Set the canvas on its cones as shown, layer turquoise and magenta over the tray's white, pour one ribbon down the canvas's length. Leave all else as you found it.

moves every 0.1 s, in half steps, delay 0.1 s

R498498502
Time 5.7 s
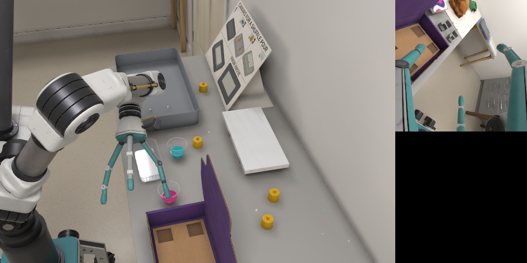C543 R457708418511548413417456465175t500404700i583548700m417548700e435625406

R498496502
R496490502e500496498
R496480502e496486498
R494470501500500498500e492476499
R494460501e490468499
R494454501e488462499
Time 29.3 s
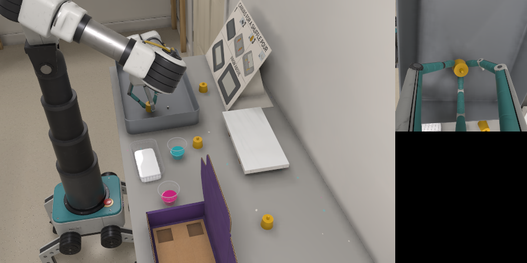C543 R450755565513598517599489491029t500477699i517509699m482509699e473653476

R498514502
R498514502
R498512502
R498498502
Ri491491496m512488495
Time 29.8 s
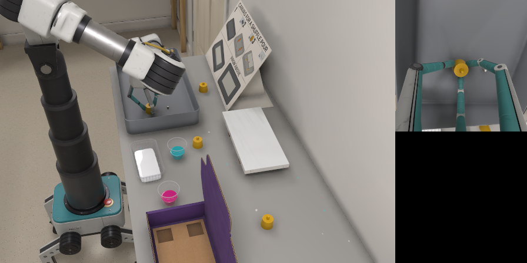C543 R449757565513598517599489491029t500478699i517509699m482510699e473654476

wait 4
Ri491492496
Rt500506499i496496499m506494498
Rt500499500i500500501m500500501
Ri501500500m499501500
Rt500499500i501501500m498501500
Rt500498499i502501499m498501499
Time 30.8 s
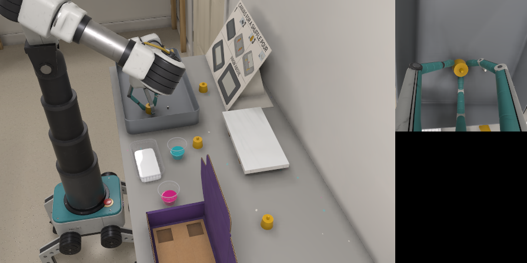C543 R449757565513598517599489491033t500475699i518510700m480511699e473654476

Rt500497500i503502500m497501500
Rt500491500i510506500m492505500
Rt500493501
hold
Rm498502500
R498484502
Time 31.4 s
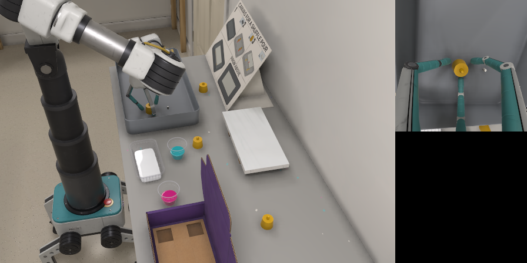C543 R449757565513598517599489491053t500467699i528516700m472516699e473654476

R498464500
R498434496
R503408490500502498500
R517400476500508498500
R534406459500514496500
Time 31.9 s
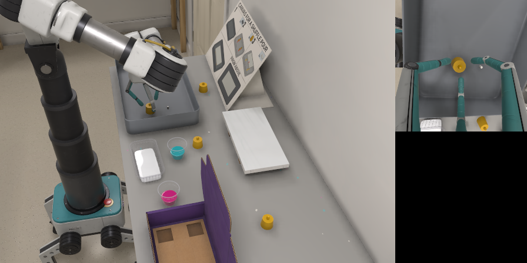C543 R450749564513598517599489490054t500467699i529516700m471517699e474650475

R553420439498520496500
R570434423499522494500
R582446412499526494500
R589460405501526494500
R591474403501526494500
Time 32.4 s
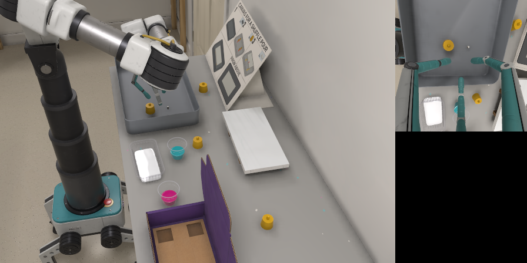C543 R460734553518597515597486479054t500467699i529516700m471517699e475639461

R593490401501526492500
R593504401499526492500
R595518401499526492500
R589530405499526492500
R584540412501526492500
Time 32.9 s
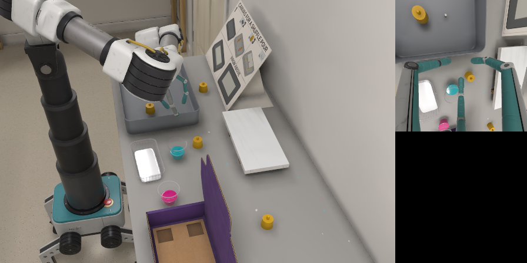C543 R480733532525596512590481461054t500467699i529516700m471517699e467632439

R570542425501524494500e469496454
R557538440501520494500
R538528460
hold
hold
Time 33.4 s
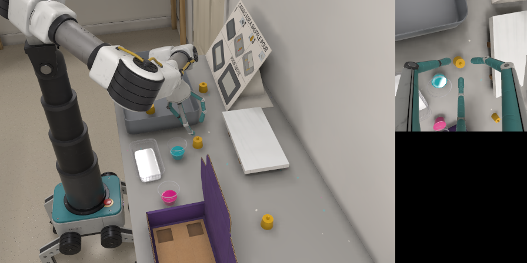C543 R492740519529595509584479450054t500467699i529516700m471517699e463632433

R500500498
hold
hold
R498502502
R500520502
R502544504
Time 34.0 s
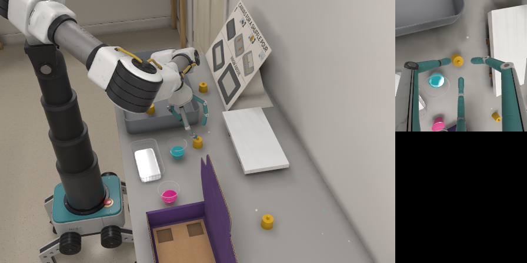C543 R494741518530595508583478449054t500467699i529516700m471517699e462632433

R506564505498502500500
R508576505
R508572503
R506560503500500500500
R504540502
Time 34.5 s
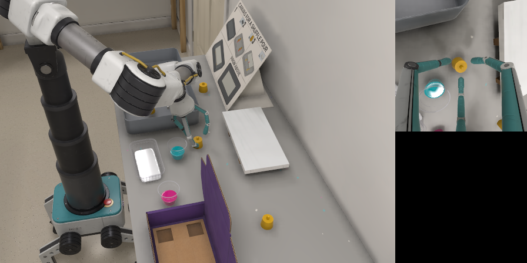C543 R495755518530595507583478448054t500467699i529516700m471517699e463639438

hold
hold
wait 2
Rt500502500i497499500m502499500
Rt500505500i495498500m504498500
hold
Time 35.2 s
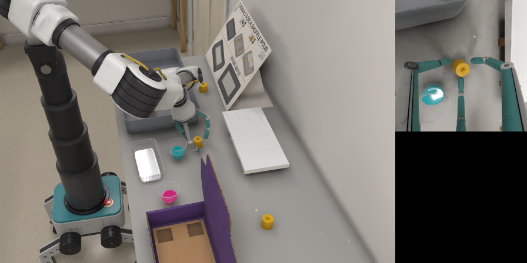C543 R496758518530595508583478448053t500467699i528516700m471516699e463641438

Rt500505500i496497500m504498500
Rt500505500i496497500m504498500
Rt500505500i496497500m504498500
Rt500505500i496498500m504498500
Rt500505500i496498500m504498500
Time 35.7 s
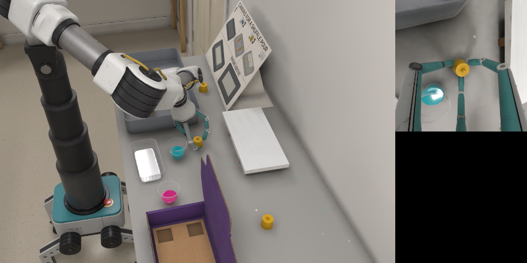C543 R496758518530595508583478448036t500476699i521511699m478513699e463641438

Rt500505500i496498500m504497500
Rt500502499i497498499m503498499
Rt500506498i491495497m509494497
Rt500510496i485491494m514491494
Rt500512496i484491494m515491494
Rm515492495
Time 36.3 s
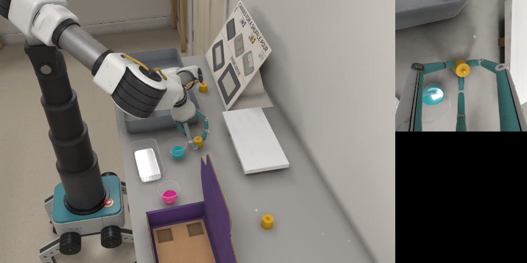C543 R496758518530595508583478448030t500480699i518510699m481511699e463641438

Ri485492495
hold
Rm514491495
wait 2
R496474502
R494448501
R489414507
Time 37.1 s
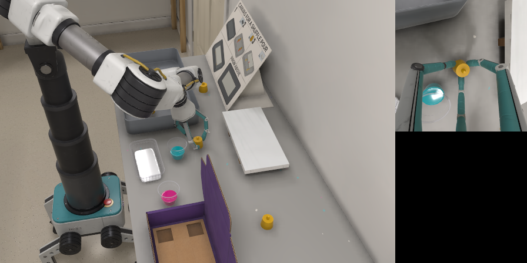C543 R496757518530595508583478448029t500480698i518510699m481511699e463640438

R480392518e506448481
R472378537500498500500
R462376556498496500500
R452384575
R442396588498494502500
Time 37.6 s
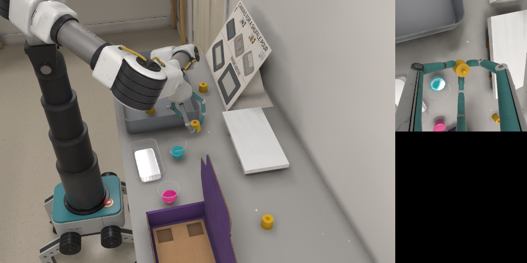C543 R492736524530595508583478449029t500480698i518510699m481511699e466631438

R437420602500494500500
R430446611500494500500
R427484617500494500500
R427520617i484493495
R432556609500494500500
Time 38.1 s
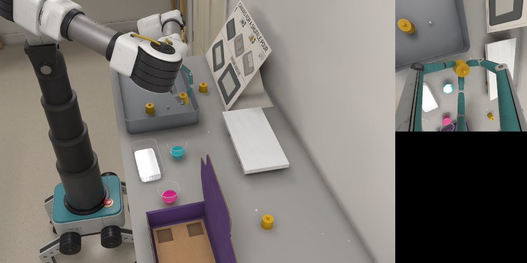C543 R481724541529595509585478452029t500480698i518510699m481511699e473631451

R437580600
R445596585500494500500
R452600573
R464590557
R471572543
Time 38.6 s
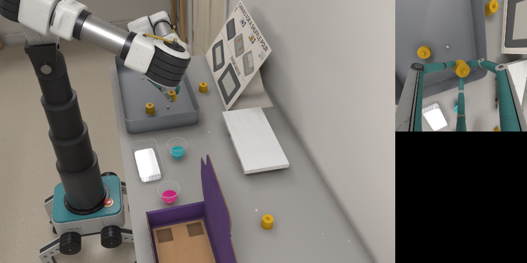C543 R470740561529595509587478455029t500480698i518510699m481511699e476647475

R481546526
hold
R495508506
hold
R498500502500498500500
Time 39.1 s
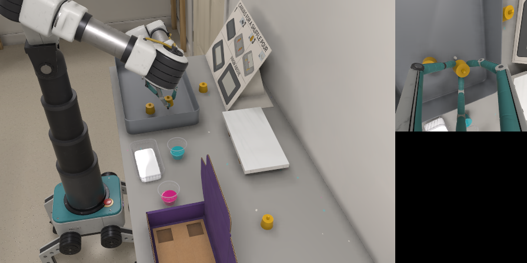C543 R467748565529595510587478455029t500480698i518510699m481511699e474651478

hold
hold
Rt500510497m516492495
R498500502
R495510510502500500500
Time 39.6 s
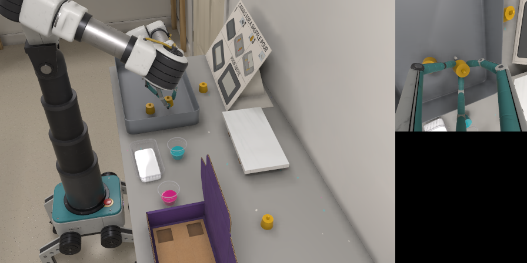C543 R467748565529595510587478456029t500480698i518510699m481511699e474651478

R492520519504500502500
R492524523506500503500
R492522523
R494514517
hold
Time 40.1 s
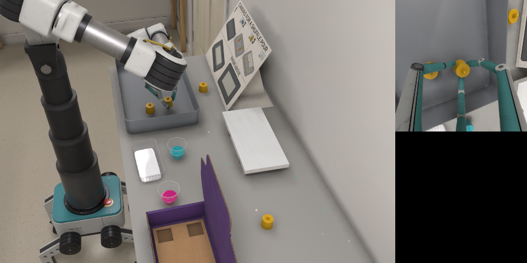C543 R466752568527595512587480456029t500480698i518510699m481512699e473654479

hold
hold
hold
R498500502
R498504502
R498508502502500502500
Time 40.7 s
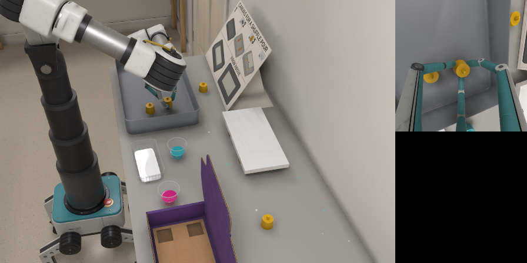C543 R466753569527595512588481456029t500480698i518510699m481512699e473654480

R498512502
R498514500
R498514500
R498514502
R498514502
